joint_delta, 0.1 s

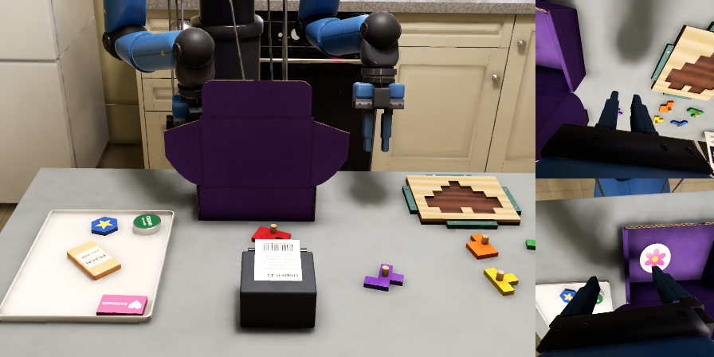R joints -25 -17 125 0 -108 28, 303 -110 112, 0 1 -100, 4 100 1, 92. L joints 9 -20 131 7 -92 -18, 373 239 141, 34 -6 -94, 17 99 0, 24. Torso joints 782. Base. Camera 1508 -187 737, -86 16 -49, 17 98 1

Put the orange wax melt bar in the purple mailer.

R630456531496509309500 L502501499500500499500 B500500500
